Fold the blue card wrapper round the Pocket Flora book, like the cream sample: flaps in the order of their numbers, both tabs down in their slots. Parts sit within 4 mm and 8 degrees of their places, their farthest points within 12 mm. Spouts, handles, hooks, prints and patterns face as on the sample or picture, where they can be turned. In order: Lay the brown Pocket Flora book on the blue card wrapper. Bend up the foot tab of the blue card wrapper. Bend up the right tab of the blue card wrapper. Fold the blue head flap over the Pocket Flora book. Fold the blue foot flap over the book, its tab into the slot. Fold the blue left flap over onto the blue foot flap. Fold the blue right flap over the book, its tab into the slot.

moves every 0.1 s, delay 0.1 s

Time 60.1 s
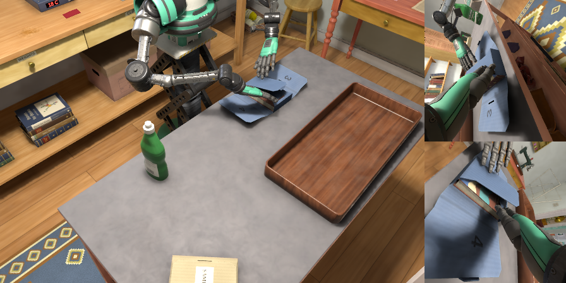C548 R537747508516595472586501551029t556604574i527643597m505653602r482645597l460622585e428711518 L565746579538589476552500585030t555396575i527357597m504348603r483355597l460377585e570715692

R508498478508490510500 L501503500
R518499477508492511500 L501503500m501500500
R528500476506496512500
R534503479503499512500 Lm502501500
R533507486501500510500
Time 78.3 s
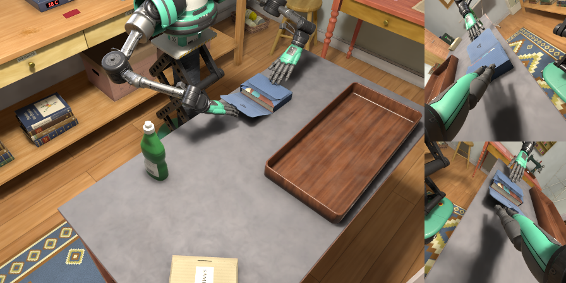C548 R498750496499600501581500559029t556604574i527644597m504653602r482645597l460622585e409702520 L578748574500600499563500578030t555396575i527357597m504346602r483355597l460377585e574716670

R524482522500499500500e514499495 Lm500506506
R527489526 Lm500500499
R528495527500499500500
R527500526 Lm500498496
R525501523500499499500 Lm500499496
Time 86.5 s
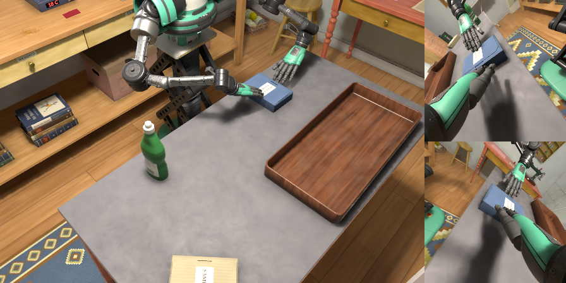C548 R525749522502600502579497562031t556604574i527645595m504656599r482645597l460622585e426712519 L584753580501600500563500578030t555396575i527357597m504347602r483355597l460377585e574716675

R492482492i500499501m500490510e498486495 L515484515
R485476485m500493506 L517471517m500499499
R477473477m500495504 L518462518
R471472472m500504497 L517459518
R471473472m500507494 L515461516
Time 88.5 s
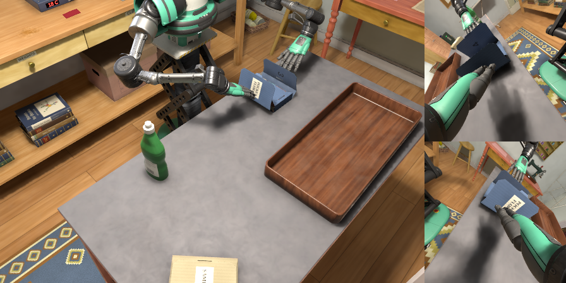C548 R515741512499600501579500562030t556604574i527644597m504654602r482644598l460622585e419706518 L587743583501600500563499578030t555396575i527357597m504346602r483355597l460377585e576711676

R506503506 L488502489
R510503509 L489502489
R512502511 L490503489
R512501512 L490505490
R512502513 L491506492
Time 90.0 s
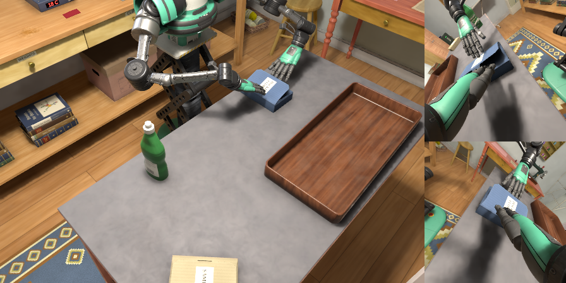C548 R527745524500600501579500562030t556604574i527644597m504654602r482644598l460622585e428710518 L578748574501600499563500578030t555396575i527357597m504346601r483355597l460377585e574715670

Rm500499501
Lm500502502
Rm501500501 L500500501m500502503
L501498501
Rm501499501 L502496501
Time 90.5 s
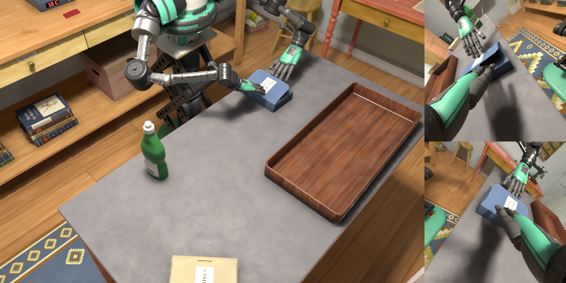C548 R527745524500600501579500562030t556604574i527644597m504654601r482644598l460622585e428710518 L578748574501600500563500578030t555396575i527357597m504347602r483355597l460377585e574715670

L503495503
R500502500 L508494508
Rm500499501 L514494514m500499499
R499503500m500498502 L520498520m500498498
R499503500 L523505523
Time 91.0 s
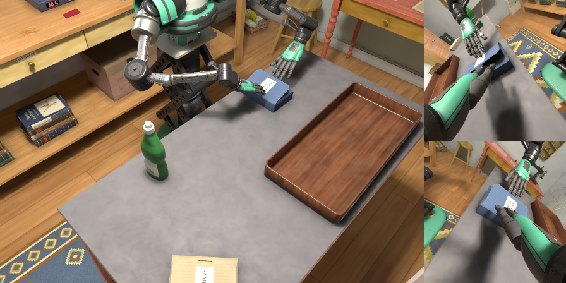C548 R527746523500600501579500562030t556604574i527644597m505654601r482644598l460622585e428710518 L582745577501600500563500578029t555396575i527357597m504348604r483355597l460377585e575714672

R499504499m500498503 L519514519
R499504499m501498503 L512519512
Rm501498502 L503520504
Rm501499501 L497518497
R499503500 L492511492
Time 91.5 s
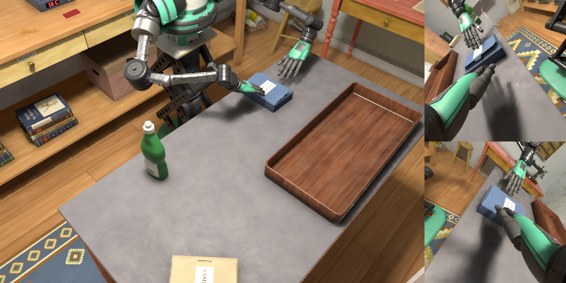C548 R526747523500600501579500562029t556604574i527644597m504653603r482644598l460622585e428710518 L589751585501600500563500578030t555396575i527357597m504346602r483355597l460377585e574714678

R499503499 L490505490
R499503499 L491500491
R498503498 L493499494
R498503498m500499502 L495498496
R498503498 L497499497
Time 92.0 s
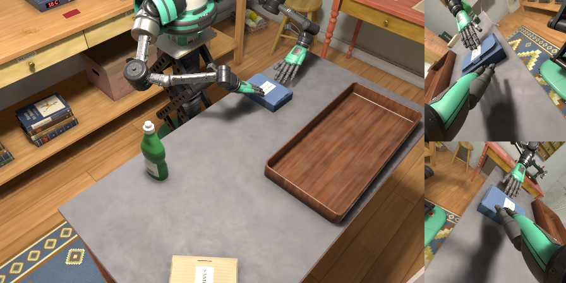C548 R526747523500600501579500562030t556604574i527644597m505654602r482644598l460622585e427710518 L585753581501600500563500578030t555396575i527357597m504346602r483355597l460377585e574716675

L498500498
Rm500498502
hold
hold
Rm500499501
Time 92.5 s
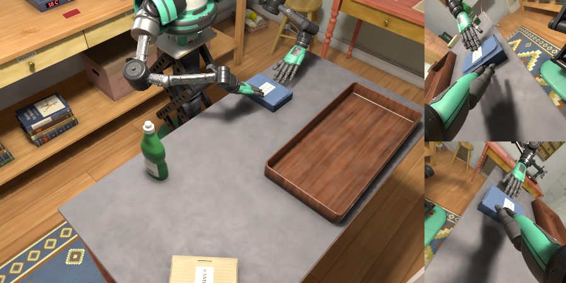C548 R525748522500600501579500562030t556604574i527644597m505654601r482644598l460622585e427710518 L584753580501600500563500578030t555396575i527357597m504346602r483355597l460377585e574716675

Rm500498502
L500501499
R500502501 L499501499
R501503501m500497503 L498501498
R501504502
R501504501 L498501498m500499499
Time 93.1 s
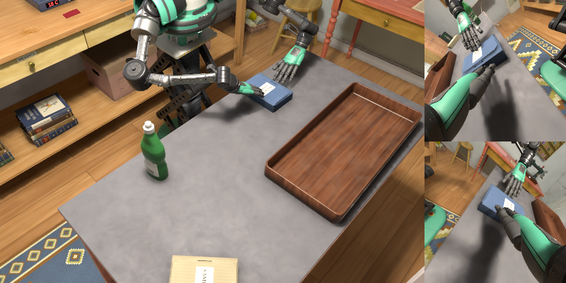C548 R526748522500600501579499562030t556604574i527644597m505654601r482644598l460622585e427710518 L584753580501600500563500578030t555396575i527357597m504347602r483355597l460377585e574716674

R501504501
Rm500497503 L498502498
R500504501 L498502498
R500504501m500497504 L497502497
R501505501m500498503
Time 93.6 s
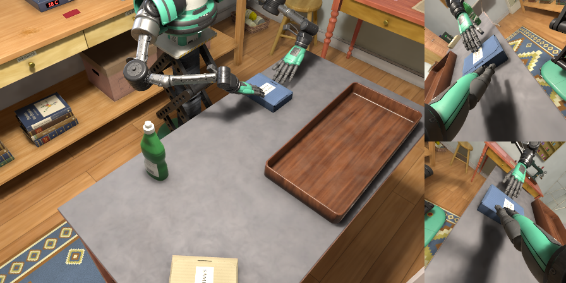C548 R526748523501600501579499562029t556604574i527644597m504653601r482644598l460622585e427711518 L584753580501600499563500578030t555396575i527357597m504348604r483355597l460377585e574716674

Rm500496505 Lm500498497
R500506500m500497504 Lm500498496
R500506500
Lm500496494
Rm500497504
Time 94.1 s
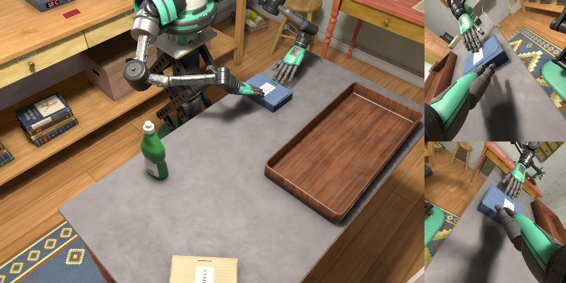C548 R526749523502600502579498562030t556604574i527644597m504654601r482644598l460622585e427711519 L583753579500600499563501578029t555396575i527357597m504350604r483355597l460377585e574716674

Rm500497503
Lm501495494
Rm500496504
R502506502m500496504 Lm501494494
R505506505 Lm501494493
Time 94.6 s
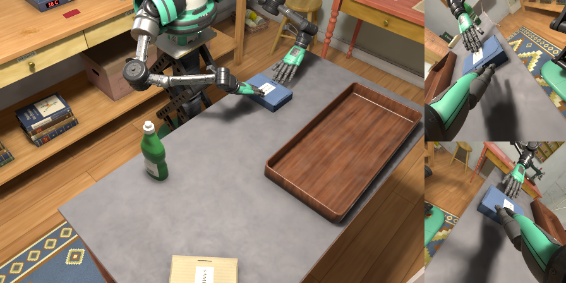C548 R526749523502600502579497562029t556604574i527644597m504653603r482644598l460622585e427711519 L583753579501600499562500578029t555396575i527357597m504349603r483355597l460377585e574716674

R509506509m500498502 Lm501494494
R513507514
R517508517m500500499 Lm501494494
R517507518m501500498
R517507518m501501497 Lm501494493
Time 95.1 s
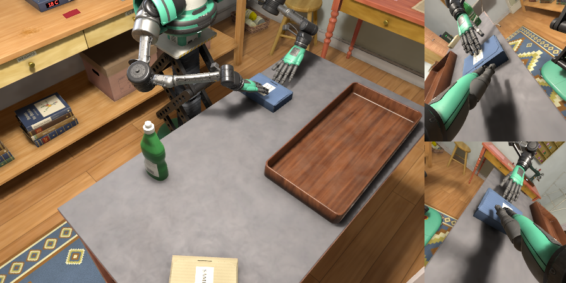C548 R532748528503600502579496561028t556604574i527644597m504650606r482644598l460622585e430712519 L583753579501600499562500578029t555396575i527357597m504349604r483355597l460377585e574716674

R516507518m501502496 Lm501494493
R514508515m502503495 Lm501494492
R510508512m502503494 Lm501493492
R506509508m502504493
R504508504m502503493 Lm501493492
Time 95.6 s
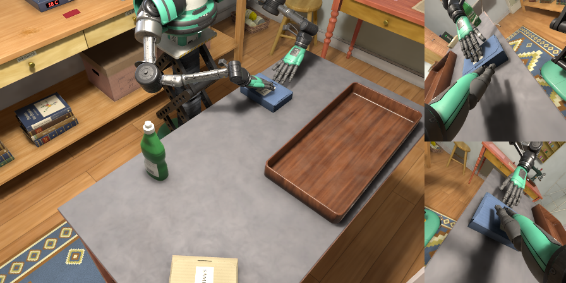C548 R538749534502600502579497561030t556604574i527644597m503655601r482644598l460622585e437714520 L583753579501600500562500578029t555396575i527357597m504348604r483355597l460377585e574716674

R502505502i500500499m502499499
R501502502m502499500 L498501498m501493491
R501498502i500499500m500498505 L499501499
R501494501i500499501m499498505 L501501501m501493490
R500491501i500500501m499497505 L503500503m500494492
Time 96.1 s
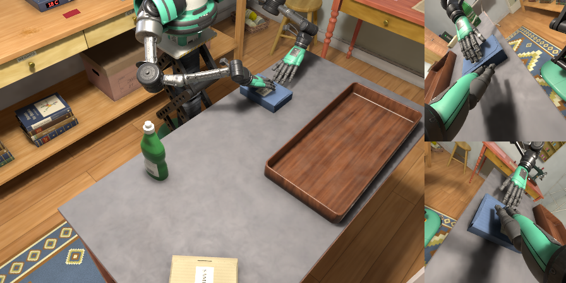C548 R539749535501600501579499561031t556604574i527643596m505656598r482645597l460622585e439715520 L583753579501600500563500578032t555396575i527357597m505343598r483355597l460377585e574716674

R500491501 L504501504m499500500
R500493501 L503501503m499502502
Lm499503504
hold
R500501499
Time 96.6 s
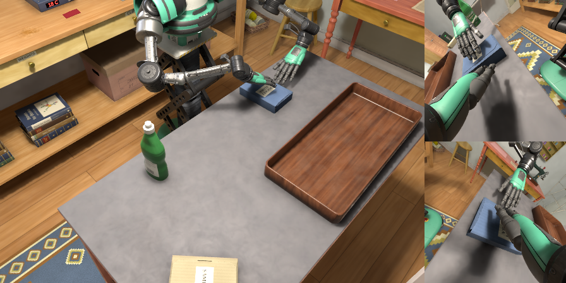C548 R539746536499600501579500562029t556604574i527644597m505653601r482644598l460622585e440713519 L585753581501600500563500578030t555396575i527357597m504346602r483355597l460377585e574716675

hold
hold
hold
R494495495 L504493505
R487487487 L510484510
R478481478 L515471516e507483509
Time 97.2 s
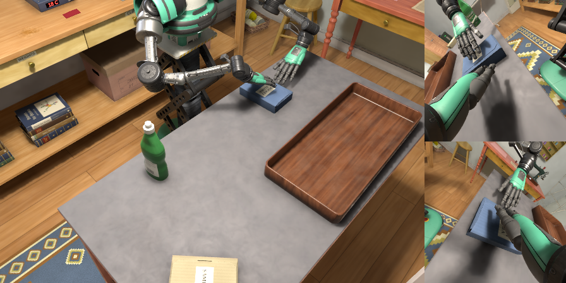C548 R539745535499600501579500562029t556604574i527644597m505653601r482644598l460622585e439713519 L585753581501600500563500578030t555396575i527357597m504346602r483355597l460377585e574715675

R470480472 L518463519
R466480467e472482494 L518460518
R465483465e472482495 L516464516
R465484464 L510476510
R467485466 L505489505
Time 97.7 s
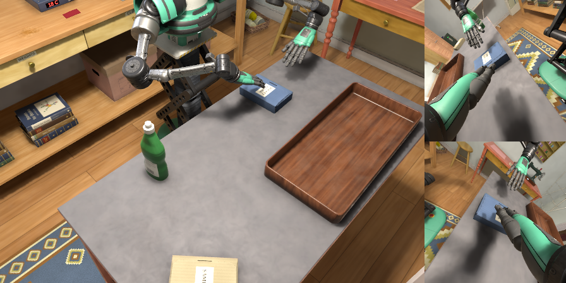C548 R523734520500600500579500562029t556604574i527644597m505653601r482644598l460622585e426705517 L594733590501600499563500578030t555396575i527357597m504346602r483355597l460377585e577707679

R472487473
R480492480
R489496489
hold
hold
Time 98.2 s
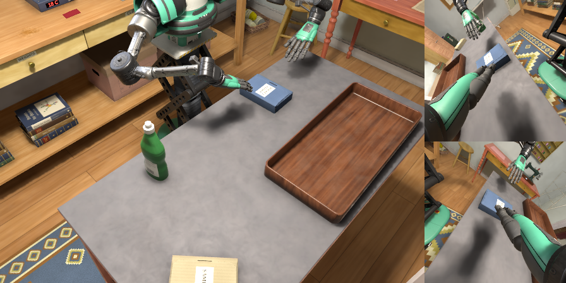C548 R510728508500600501578499562029t556604574i527644597m505653601r482644598l460622585e418701517 L595730591501600500563500578030t555396575i527357597m504346602r483355597l460377585e577706679

hold
L500501500
hold
hold
hold
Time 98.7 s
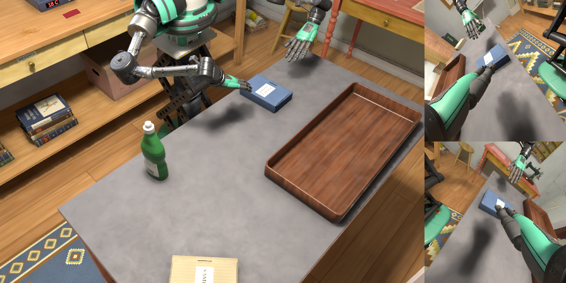C548 R510728507500600501579500562029t556604574i527644597m505653601r482644598l460622585e418701517 L595730591501600500563500578030t555396575i527357597m504346602r483355597l460377585e577706679

hold
hold
hold
hold
hold
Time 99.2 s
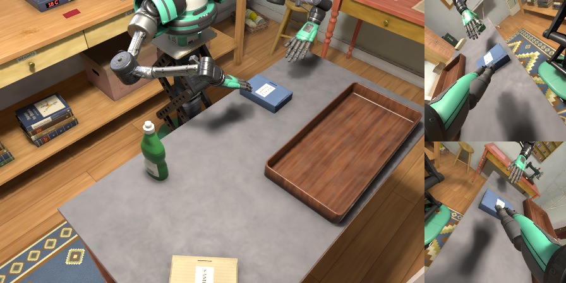C548 R510728507500600501579500562029t556604574i527643597m505653601r482644598l460622585e418701517 L595730591501600500563500578030t555396575i527357597m504346602r483355597l460377585e577706679

done
